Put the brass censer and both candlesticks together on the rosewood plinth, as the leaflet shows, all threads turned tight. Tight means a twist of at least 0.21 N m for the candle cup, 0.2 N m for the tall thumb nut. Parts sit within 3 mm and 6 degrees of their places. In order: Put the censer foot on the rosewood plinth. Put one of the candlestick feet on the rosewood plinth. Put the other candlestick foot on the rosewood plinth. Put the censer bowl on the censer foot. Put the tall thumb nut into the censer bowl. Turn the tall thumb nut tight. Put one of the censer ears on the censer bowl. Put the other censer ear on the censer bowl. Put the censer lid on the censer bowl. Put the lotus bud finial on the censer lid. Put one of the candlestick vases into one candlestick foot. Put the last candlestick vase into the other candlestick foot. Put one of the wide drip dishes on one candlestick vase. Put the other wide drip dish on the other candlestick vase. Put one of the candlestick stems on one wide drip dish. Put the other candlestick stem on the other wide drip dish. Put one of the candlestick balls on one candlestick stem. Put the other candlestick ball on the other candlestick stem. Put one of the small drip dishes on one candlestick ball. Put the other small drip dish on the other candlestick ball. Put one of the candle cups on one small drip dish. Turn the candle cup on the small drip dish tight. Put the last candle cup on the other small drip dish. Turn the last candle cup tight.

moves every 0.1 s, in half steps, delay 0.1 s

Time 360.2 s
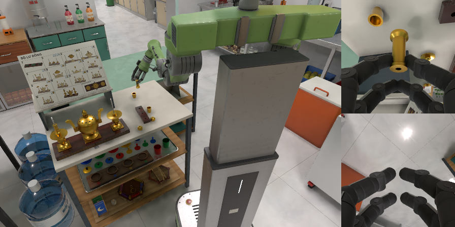C538 R658675554505597524403499523004t519490646i518510646m482510647r482490647e617654485 L438684580444582484528501404011t518514646i518487647m482494645r482505645e490632516

hold
hold
hold
hold
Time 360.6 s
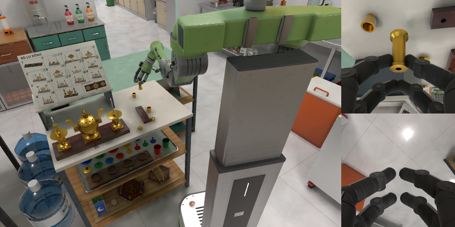C538 R659675553506597524403500523004t519490646i518510646m482510647r482490647e621654483 L439686579445582484528500404011t518514646i518487647m482494645r482505645e494631514

hold
L509490492
hold
hold
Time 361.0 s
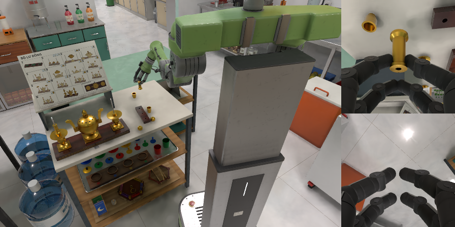C538 R660675553505597524403500523004t519490646i518510646m482510647r482490647e621654482 L440685579445582484528500404011t518514646i518487647m482494645r482505645e494632514

hold
hold
L492486475500498500500
L484470452500494500500
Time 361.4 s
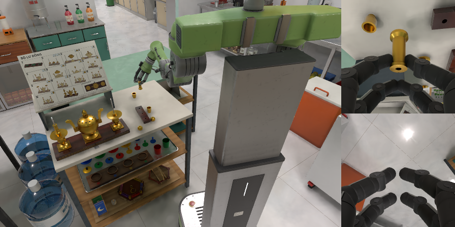C538 R659675553506597524403500523004t519490646i518510646m482510647r482490647e621654483 L439686579445582484528500404011t518514646i518487647m482494645r482505645e494632514

L474458429500492500500
L467452417500490500500t500489496i500518491
L463450410500488500500
L461448411500486500500
